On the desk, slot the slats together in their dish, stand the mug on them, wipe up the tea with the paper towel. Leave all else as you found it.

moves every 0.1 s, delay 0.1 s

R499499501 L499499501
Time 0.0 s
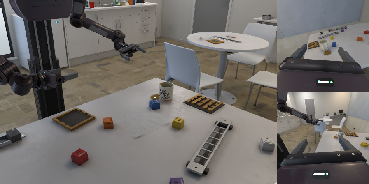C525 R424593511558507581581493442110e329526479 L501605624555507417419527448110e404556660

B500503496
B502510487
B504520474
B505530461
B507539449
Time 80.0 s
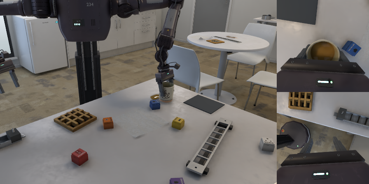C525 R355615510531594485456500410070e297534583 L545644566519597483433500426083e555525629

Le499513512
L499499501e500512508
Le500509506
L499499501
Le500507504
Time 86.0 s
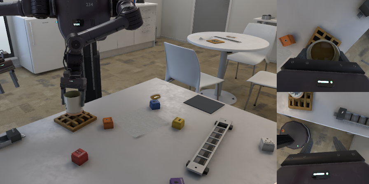C525 R355615510531594485456500410070e297535584 L427633506495596474402500518083e495538549

hold
hold
hold
hold
hold
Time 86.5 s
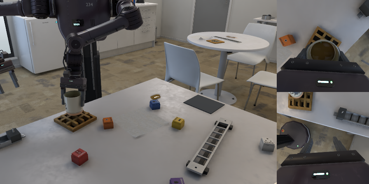C525 R355615510531594485456500410070e297535584 L427632506495597474402500518083e495538549

L501501501
L501505500
L501507501
L501506501
L500505501
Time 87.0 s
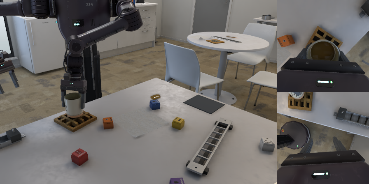C525 R355616510531594485456500410070e297535584 L427636506495597474402500518083e494540549

L500505501500500500527
hold
L501499501
hold
hold
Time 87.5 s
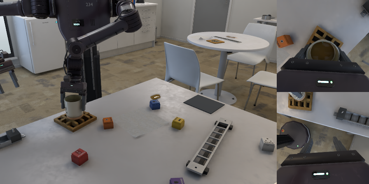C525 R355615510531594485456500410070e297535584 L427638506495597474402500518106e494540549

hold
hold
hold
L501493501
L501484501
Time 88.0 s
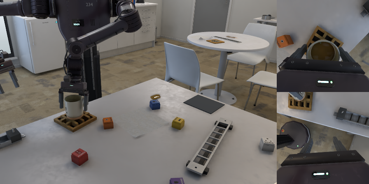C525 R355616510531594485456500410070e297535584 L427637506495597475402500518110e494540549

L501471501
L502461502
L512458502500498500500
L525462502500496500500
L539477502500495500500
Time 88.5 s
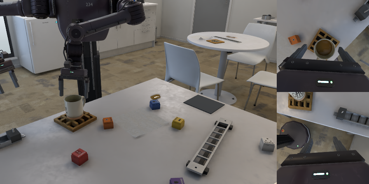C525 R354616510531594485456500410070e297535584 L432617506496596474401500515110e501530550

L550493503500493500500
L554502503500492500500e537496516
L555506502500492500500e536500518
L553506502499492500500e535502520
L554507503499492499462
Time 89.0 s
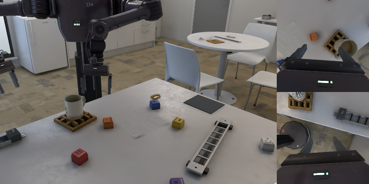C525 R355615510531594485456500410070e297535584 L461618506499596473400499501110e523529560

L554507504500493499500
L553507503500493500500
L553509502500492500500
L553512503499492500500
L550517503499493500500
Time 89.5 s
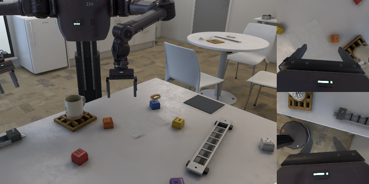C525 R355615510531594485456500410070e297535584 L490623508504596473401500486110e539531574

L545524502500493500500
L533532502500495500500e507510508
L521535501499497500500
L509527501
L502516501
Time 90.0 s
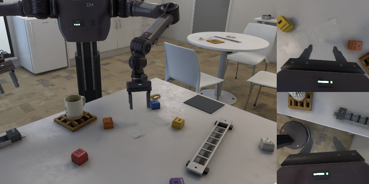C525 R355615510531594485456500410070e297536584 L506639508506596473402500478072e542537580

L500508502
L500502501
hold
hold
hold
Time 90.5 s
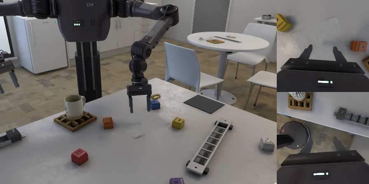C525 R355615510531594485456500410070e297536584 L506641508506596473402500478072e542538579

hold
hold
L500499501
hold
hold
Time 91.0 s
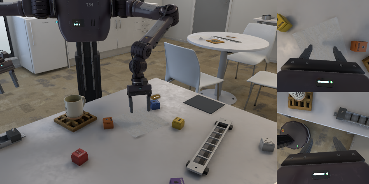C525 R355615510531594485456500410070e297536584 L506641508506596473402500478072e542538579

L500504501
L500510501
L500518501
L500522501
L500520501
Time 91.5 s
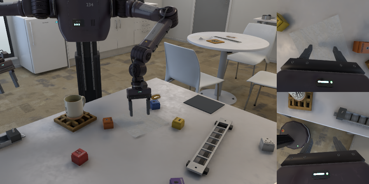C525 R355615510531594485456500410070e297536584 L506647508506596473402500478072e541540578

L500515501
L500511501
L500508501
L501504501
hold
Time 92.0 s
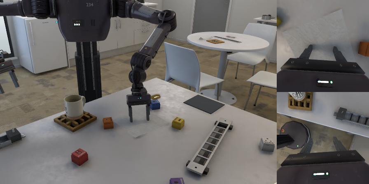C525 R355615510531594485456500410070e297536584 L505654508506596473402500478072e539545577

hold
L501501502500500500490
L500501503500500500490
L500501503500500500490
hold
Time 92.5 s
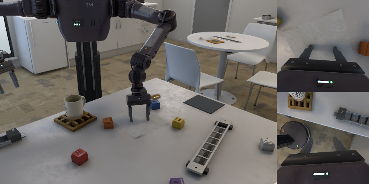C525 R355615510531594485456500410070e297536584 L505654508506596472402500478072e539545577

L501501504
L501501504501500500490
L501501503501500500490
L500500503500500500490
hold
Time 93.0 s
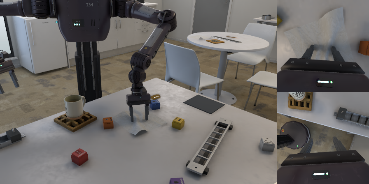C525 R355615510531594485456500410070e297536584 L505654509506596473402500478058e539545577

L501500503500500500490
L501500502500500500490
L500500502500500500490
L500500502500500500490
L500500502500500500490
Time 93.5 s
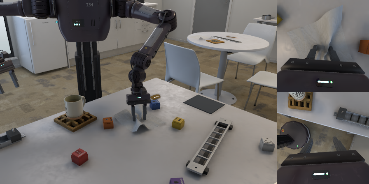C525 R355615510531594485456500410070e297536584 L505654510506596473402500478038e540545577

L500500503500500500490
L501500503500500500490
L501500502500500500490
L501500501500500500490
L500500500500500500491
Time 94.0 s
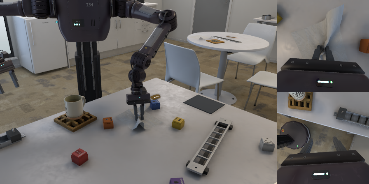C525 R355615510531594485456500410070e297536584 L505654510506596473402500478013e540544578

L500500500500500500494
hold
L501500501500500500495
hold
hold
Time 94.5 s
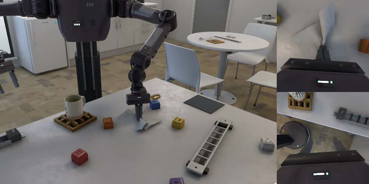C525 R355615510531594485456500410070e297536584 L505654510506596473402500478003e540544577

hold
hold
L500494501
L500485501
L501471501
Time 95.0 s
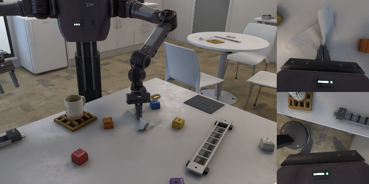C525 R355615510531594485456500410070e297536584 L505651510506596473402500478003e540543578

L501459503e507479506
L503452508500497500500
L506453516500494500500
L512463530500489500500
L517475542501484501500
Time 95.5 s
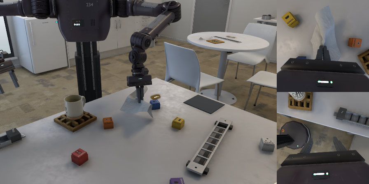C525 R355615510531594485456500410070e297536584 L508628517509596473405500469003e547533588

L520486548501482501500
L521493550501481500500
L520498551501481500500
L520500551501481500500
L520501551500481500500
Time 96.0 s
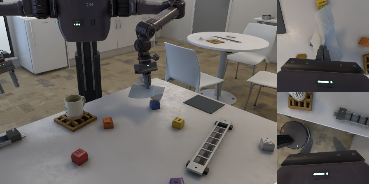C525 R355615510531594485456500410070e297536584 L518624544517596479422500438003e555533610

L520501550500481501500
L520504551501481501500
L519509550501481500500
L516520544501483500500
L513532536500486500500
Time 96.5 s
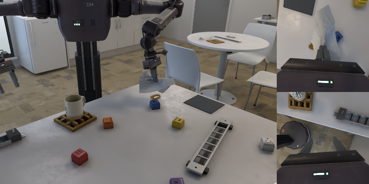C525 R355615510531594484456500410070e297536584 L529628571522597487448500415003e555535636

L509543522500492500500
L504546510500496500500
L501539503
L500529501
L500519501
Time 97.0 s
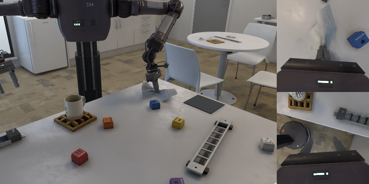C525 R355615510531594485456500410070e297535584 L531650577524597489456500410003e555537632

L499513501
L499506501
hold
hold
hold
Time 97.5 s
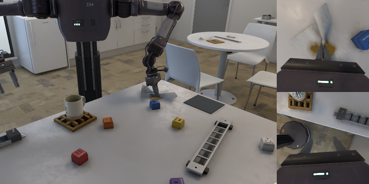C525 R355615510531594485456500410070e297536584 L531654577523597488455500410003e555538630

hold
L500500501
hold
L503500504
L509500510
